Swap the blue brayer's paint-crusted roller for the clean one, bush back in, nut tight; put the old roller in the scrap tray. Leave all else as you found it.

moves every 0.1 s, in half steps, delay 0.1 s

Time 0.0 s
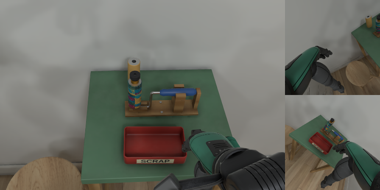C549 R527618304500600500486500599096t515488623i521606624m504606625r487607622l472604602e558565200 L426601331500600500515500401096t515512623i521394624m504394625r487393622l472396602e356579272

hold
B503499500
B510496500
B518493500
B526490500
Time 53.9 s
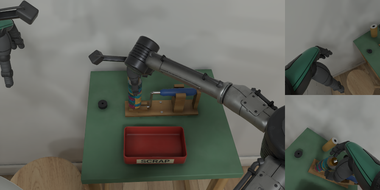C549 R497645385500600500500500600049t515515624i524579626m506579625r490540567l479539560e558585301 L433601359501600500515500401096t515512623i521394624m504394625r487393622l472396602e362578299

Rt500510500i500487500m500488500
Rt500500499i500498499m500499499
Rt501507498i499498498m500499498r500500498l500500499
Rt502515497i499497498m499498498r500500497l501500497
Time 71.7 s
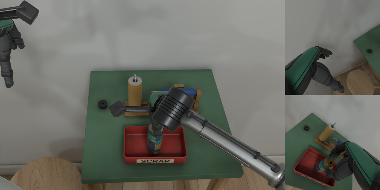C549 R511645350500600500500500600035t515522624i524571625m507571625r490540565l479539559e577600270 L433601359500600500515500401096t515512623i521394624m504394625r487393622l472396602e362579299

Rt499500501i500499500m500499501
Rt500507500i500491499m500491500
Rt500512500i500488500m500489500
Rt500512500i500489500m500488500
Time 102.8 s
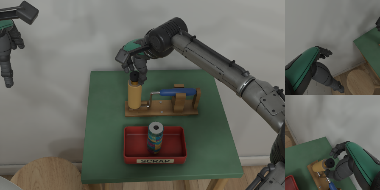C549 R497636385501600500437501578043t515518624i524576625m506576625r490540565l479540559e561584298 L433601358500600500515500401096t515512623i521394624m504394625r487393622l472396602e362579299

R502500500498398502500l500499501
R502504500498392502500
R498496500500388502500e414506572
R496500498498388502500
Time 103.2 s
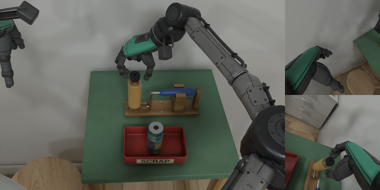C549 R498636385501600501401501514043t515518624i524576625m506576625r490540566l478539560e553593308 L433601359500600500515500401096t515512623i521394624m504394625r487393622l472396602e362580300

R496500498498392500500e372496570
R496502496498430500500
R498498498498472498500
R502498498
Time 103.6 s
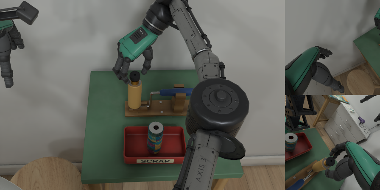C549 R497636385499600501416500446043t515518624i524576625m506576625r490540566l478539560e532593321 L432601359500600500515500401096t515512623i521394624m504394625r487393622l472396602e362579299

hold
Rt500502500i500498500m500498500
R500500496t500508500i500492500m500492500
R500500494t500512500i500488500m500488500
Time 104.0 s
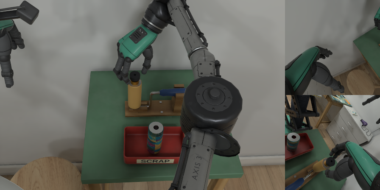C549 R497636385500600501417500444042t515518624i524576625m506576625r490540566l478539560e530593322 L433601358500600500515500401096t515512623i521394624m504394625r487393622l472396602e362579299

R502498494t500512500i500488500m500488500
R500498496t500503500i500497500m500498500
Rt501504498i499499499m500499499r500500499l501500499
R500500500500504500500t501509497i499497499m500497498r500500497l501500497
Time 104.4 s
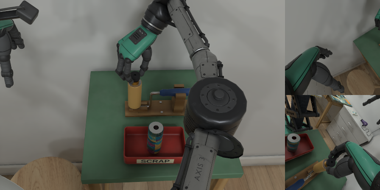C549 R497636384500600500417501444024t515527625i524565626m506566626r490540566l478539560e532593321 L433601359500600500515500401096t515512623i521394624m504394625r487393622l472396602e362579299

R500500500500526500500t502512496i499495498m500495497
R500498500500552500500m500495498r500500497l501500497e561496472
R502498500500578502500t502512497i499494498m500494498r500500497l501501497
R502498500500598502500
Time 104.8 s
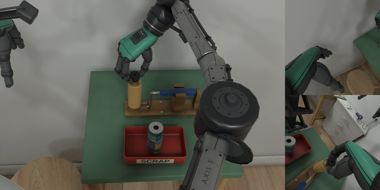C549 R497636384501600500408501461023t515528624i524565625m507566625r490540563l479539557e539593318 L432601359501600500515500401096t515512623i521394624m504394625r487393622l472396602e362579300

R502498500500606500500r500500497l500500498e590488427
R502498502500608500500l500500498
R500498502502604502500m499494498r500501497l500500498
R500498500502598502500
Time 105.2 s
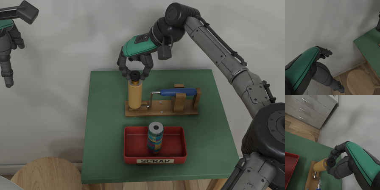C549 R497636385501600499406502534022t515528624i524565625m507566625r490540559l479539554e556591305 L433601359501600500515500401096t515512623i521394624m504394625r487393622l472396602e362579299

R500498500502596500500
R500498502502596500500r500501498l500501499e508474484 Le498500500
R500498502502596500500
R500498502500598500500
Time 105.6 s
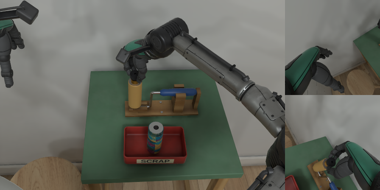C549 R497636385500600500452501587022t515528624i524566625m506566625r490541557l479540552e562587298 L433601359501600500515500401096t515512623i521394624m504394625r487393622l472396602e362579299

R500498502500604500500r499502499l500501499e463466531
R500498500500606500500
R500498500502608500500
R500498500500610500500e420472556
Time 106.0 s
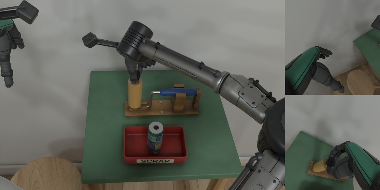C549 R497636385500600499524501597022t515528624i524566625m506565625r490543556l478541551e555581303 L432600359500600500515500401096t515512623i521394624m504394625r487393622l472396602e362579299

R500498500500608498500
R500498500498608498500
R500500498498608500500t500512497
R500500498498608500500e409504541
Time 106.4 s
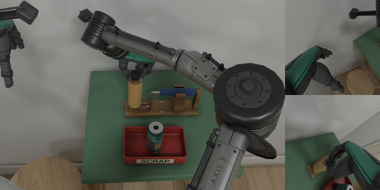C549 R497636385500600500587500550022t515528624i524565625m506565625r490543556l478541551e538578315 L432601359501600500515500401096t515512623i521394624m504394625r487393622l472396602e362579299

R500500498500608500500e407498533
R500498498500608500500e407504527
R500498498498594500500e417512520
R500496500500554500500
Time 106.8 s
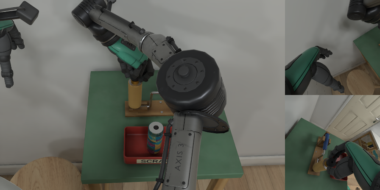C549 R497636385500600500596500471022t514528624i523565625m506565625r490543556l478541551e519579322 L432601358500600500515500401096t515512623i521394624m504394625r487393622l472396602e362579300

hold
R500498498t502510498i500496500m500496499
Rt502508498i500497500
hold
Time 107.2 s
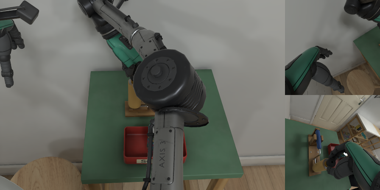C549 R497636385500600500586500449023t514528624i524565625m506565625r490543556l478541551e513580323 L433601359500600500515500401096t515512623i521394624m504394625r487393622l472396602e362579299

hold
R500498500500496500500t501503499i500498499m500498499
R500498498500488500500t499500500i500501500m500501500
R500498498500458500500t500499500
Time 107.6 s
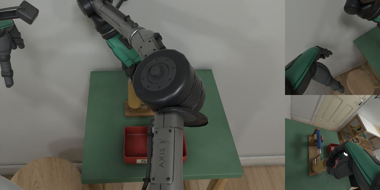C549 R497636385500600500587500451023t514527624i524565625m506566625r490543556l478541551e513580323 L433601359500600500515500401096t515512623i521394624m504394625r487393622l472396602e362579299

R502498500500418500500t500499500i500502500m500502500e555456474
R502498500500394500500t500498500i500502500m500503500
R502498498500388500500t500496500i500504500m500504500
R500498500500386500500t500492500i500508500m500508500r500498504l500499504e589476456
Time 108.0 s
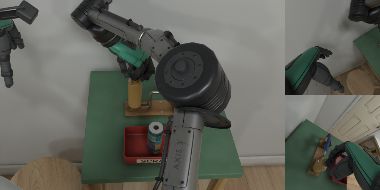C549 R497636385500600500600500501027t514525624i524568626m506568625r490543556l478541551e523573319 L432601359501600500515500401096t515512623i521394624m504394625r487393622l472396602e362579299

R500500500500386500500l500499503e599502453
R500500500500388500500r500498507l501498505
R502498500500388502500t501499500r500500504l501500503
R502498500500388502500r500500504l500500503
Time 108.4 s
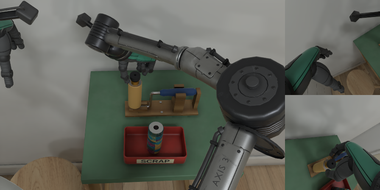C549 R497636385501600499565500576042t514518624i524575626m506576625r490541560l478540554e543572309 L432601359501600500515500401096t515512623i521394624m504394625r487393622l472396602e362579300

R502500498500388502500l500500503e575534446
R502500500502394502500r500500502l500500502
R502498502502402502500r500500502
R504502502500408502500i499500500l501500501
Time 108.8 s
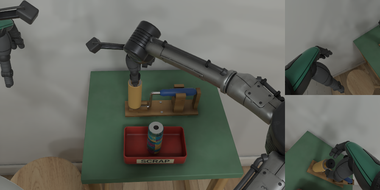C549 R497636385501600500488500599043t515518624i524576626m506576625r490541564l478540558e559579299 L433600358501600500515500401096t515512623i521394624m504394625r487393622l472396602e362579299

R502500502498412502500r500499501
R502500502498414502500
R500500500500408502500l500499501
R500500500498400502500e467552547
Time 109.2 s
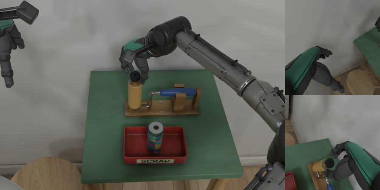C549 R497636385501600500429501571043t515518624i523576626m506576625r490540566l479540559e561586299 L433601359500600500515500401096t515512623i521394624m504394625r487393622l472396602e362579299

R500500500498392502500
R500504500498388502500
R498500500498386502500
R496502496498386500500e374496577
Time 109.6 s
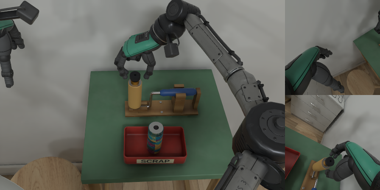C549 R498636385501600501400501501043t515518624i523576626m506576625r490540566l478539560e550594311 L433601359500600500515500401096t515512623i521394624m504394625r487393622l472396602e362579299

R496500496498410500500
R496496496498456500500
hold
R502500498498498498500
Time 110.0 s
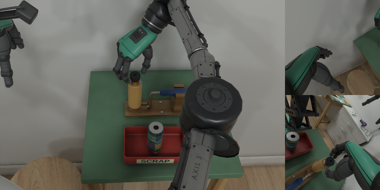C549 R497636385499600501418500443043t515518624i523576626m506576625r490540566l478539560e530594322 L432601359501600500515500401096t515512623i521394624m504394625r487393622l472396602e362579299

hold
hold
hold
R500500496t500505500i500494500m500494500
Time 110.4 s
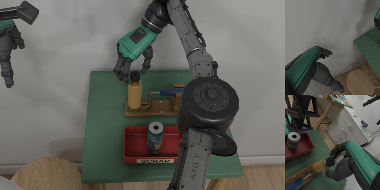C549 R497636385500600500418500442043t515518624i523576626m506576625r490540566l478539560e529594322 L433601359500600500515500401096t515512623i521394624m504394625r487393622l472396602e362579299

R502500494t500511500i500489500m500489500
Rt500511500i500487500m500488500
R500498498t500510500i500489500m500489500
Rt500502501i500500499m500498500
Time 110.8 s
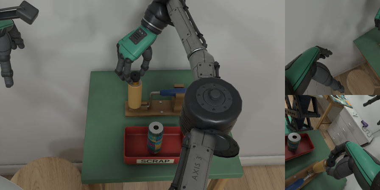C549 R497636384500600500418500442025t515527624i523567626m506566626r490540566l478539560e530594322 L433601359500600500515500401096t515512623i521394624m504394625r487393622l472396602e362579299

R500500500500506500500t500504499i500497499m500499499l501500499
R502500500500528500500t501510497i499495498m500498498r500500497l501500497
R502500500500554500500t501513496i499493498m500495497e569494468
R502500500500580500500i499493498r500500497l501500497
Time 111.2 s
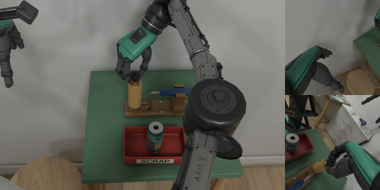C549 R497636385500600500414500450023t514527625i524565626m506565625r490540565l479539559e534594320 L432601359501600500515500401096t515512623i521394624m504394625r487393622l472396602e362579299

R502498500500600500500t503513497i499491498m500493498r500500497l501501497
R502498500500608500500e592492429
R502498500502608502500r500500497l500500498
R502500500502604502500r500501497l500500498
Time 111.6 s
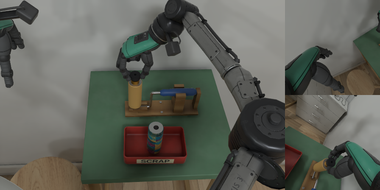C549 R497636385501600499401502515021t514528624i524565626m506564625r490540561l479540555e553592308 L433601359501600500515500401096t515512623i521394624m504394625r487393622l472396602e362579299

R502500502502598502500
R500500502502596500500t504513497r500501497l500501498e523478469
R500500502500594500500
R500500500500596500500
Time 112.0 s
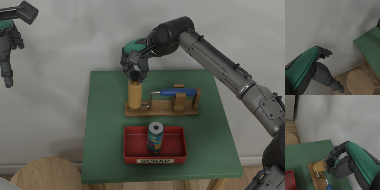C549 R497636385500600500437500578021t515528624i524564626m506564625r490541558l479540553e562589299 L433601358501600500515500401096t515512623i521394624m504394625r487393622l472396602e362579299

R500500500500600500500t503514496r500501499l500501499
R500500502502604498500e463466531
R498500502500606498500
R498498500500608498500r499501499
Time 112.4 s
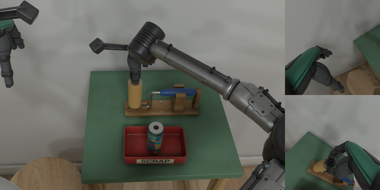C549 R497636385499600500505500600021t515528624i524564626m506563625r490542557l478541551e558584301 L433601358500600500515500401096t515512623i521394624m504394625r487393622l472396602e362579299

R498498500500610498500e420474558
R498498498498610498500
R498498498498608498500
R498498498498608498500e405500549
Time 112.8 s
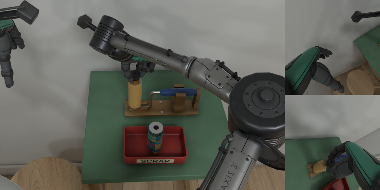C549 R497636385499600500575500566021t515528624i524564626m506563625r490542556l478541551e543579312 L433601359500600500515500401096t515512623i521394624m504394625r487393622l472396602e362579300

R498500498498608500500e405494543
R498500496498608500500e401492531 Le498500500
R498498498498608500500e405506527
R498498498498592500500e419512520
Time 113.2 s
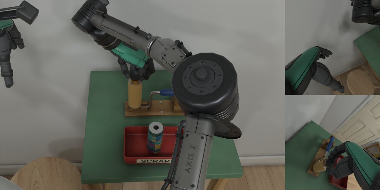C549 R497636385499600500600501492021t515527624i524564626m506563625r489542556l478541551e524578320 L432601359500600500515500401096t515512623i521394624m504394625r487393622l472396602e362579299

R498498498500550500500
R498498500500514500500
R500498500
hold
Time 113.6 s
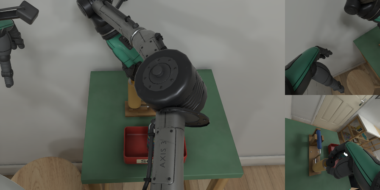C549 R497636385500600500587500451021t515528624i524564626m506563625r489542556l478541551e513580323 L433601359500600500515500401096t515512623i521394624m504394625r487393622l472396602e362579300

R500498498500498500500t502508498i499495499m500497499
R500498500500492500500t500501500i500499500m500499500
R500498500500472500500t500499500i500501500m500501500
R502498500500434500500t500499500i500501500m500502500
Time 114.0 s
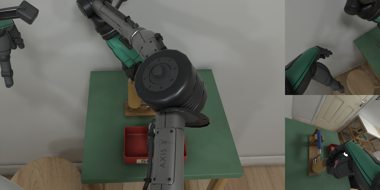C549 R497636385500600500588500453022t515527625i525565626m506563626r489542556l478541551e513580323 L433601359500600500515500401096t515512623i521394624m504394625r487393622l472396602e362579300

R502498500502402500500t499498500i500502500m500503500e569458472
R502498500502388500500t499498500i500502500m500503500
R502498498500388500500t499493499i500508499m500508499r500499502l500499502e587472458
R500500498500388500500t500491499i499509499m500510499r500499504l500499503
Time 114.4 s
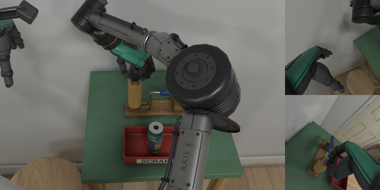C549 R497636385500600500599500515028t515524625i525567626m506566626r489542556l478541551e527573318 L432601359501600500515500401096t515512623i521394624m504394625r487393622l472396602e362579299

R500502500500388500500m500508500l501497504
R500500500500388500500t500498500r500499506l501499505
R502498500500388500500
R502498500500386502500r500499505l500501503
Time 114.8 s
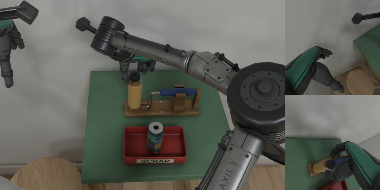C549 R497636385501600499554500584045t515516624i524576625m506576625r490541561l478539556e546573308 L433601359501600500515500401096t515512623i521394624m504394625r487393622l472396602e362579300

R502500500500390502500t500501500r500500502l500500502
R502502500500400502500r500500502
R502500502500408502500e525524479
R502500502500410502500
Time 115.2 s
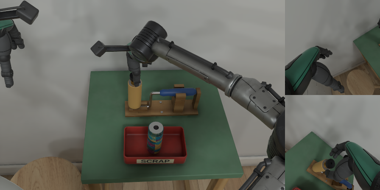C549 R497636385501600500477501597044t515517624i524576625m506576625r490540565l478539559e560582299 L433601358501600500515500401096t515512623i521394624m504394625r487393622l472396602e362579299

R502498502500410502500
R502502500498408502500
R502500500498400502500e473558543
R500500500498394502500
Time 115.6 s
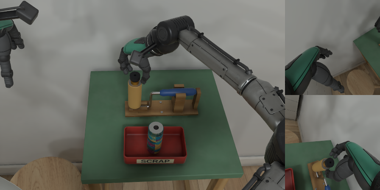C549 R497636385502600501421501561044t515517624i524576625m506576625r490540566l478539559e560587300 L433601358500600500515500401096t515512623i521394624m504394625r487393622l472396602e362579299

R500504500496390502500
R496500500498386502500
R496502496498386500500e382498577
R496500496496400500500
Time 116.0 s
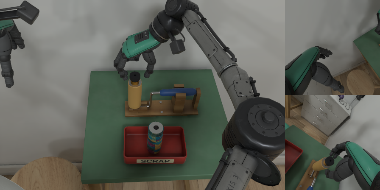C549 R497636386500600502401501485044t515517624i524576625m506576625r490540566l478539559e546595314 L433601359500600500515500401096t515512623i521394624m504394625r487393622l472396602e362579299

R496496496496442500500
R498500496
hold
hold
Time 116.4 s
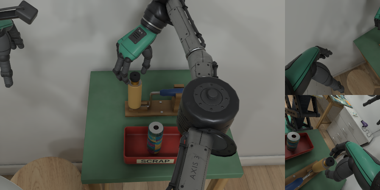C549 R497636385500600500418500442044t515517624i524576625m506576625r490540566l478539559e529594322 L432601359501600500515500401096t515512623i521394624m504394625r487393622l472396602e362579300

R500500498500500500500
Rt500501500i500499500m500499500
R498498498t500506500i500494500m500493500
R498498496t500512500i500488500m500488500
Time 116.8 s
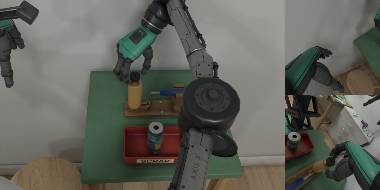C549 R497636385500600500418500442044t515517624i524576625m506576625r490540566l478539559e530594322 L432601359500600500515500401096t515512623i521394624m504394625r487393622l472396602e362579299

R500498494i500488500m500488500
R500500496t500510500i500489500m500490500
Rt500499500i500499500m500499500
R500500500t501504499i499499499m500498498r500500499
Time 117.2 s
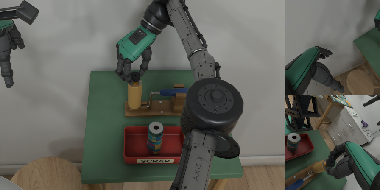C549 R497636384500600500418500442024t515526625i524565626m506565626r490540566l478539559e531594321 L433601359500600500515500401096t515512623i521394624m504394625r487393622l472396602e362579299

R502500500500520500500t501510497i499497498m500496497r500500497l501500498
R502500502500546500500t501513496i499495498m499494497e559496472
R502500502500574500500t502512497r500500497l501501497
R502498500500596500500t502512497i499493499m500493498r500500497
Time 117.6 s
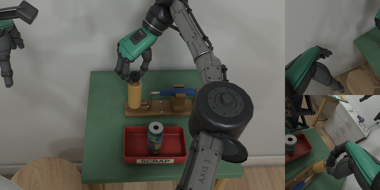C549 R497636385500600500410500456023t514527624i524565625m506565625r490540564l479539558e537594319 L432601359501600500515500401096t515512623i521394624m504394625r487393622l472396602e362579300

R502498500500608500500l501501498e598492427
R502498500500610500500r500500497l500500498
R502500500502606502500
R502500500502600502500i499494498r500501497l500500498
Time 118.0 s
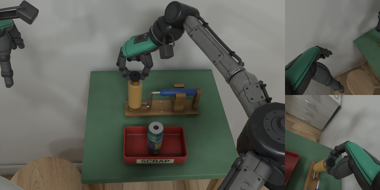C549 R497636385501600499404502529022t514527624i524564626m507565625r490540561l479540555e555592306 L433601358501600500515500401096t515512623i521394624m504394625r487393622l472396602e362579299

R502500500502596500500e527478465
R502500502502596500500r500501498l500501498
R500500502502598500500
R500500502500600500500
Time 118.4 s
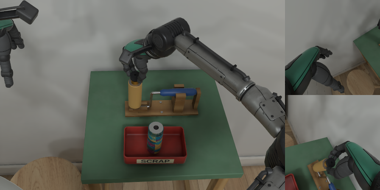C549 R497636385500600500447500585022t515527624i524564625m507564625r490541558l478540553e562589298 L432600359501600500515500401096t515512623i521394624m504394625r487393622l472396602e362579299

R500500502500602500500t503512497r500501499l500501499e469470527
R500500500500606498500
R500498500500610498500
R498498500500610498500m499494498r500501499e426474556
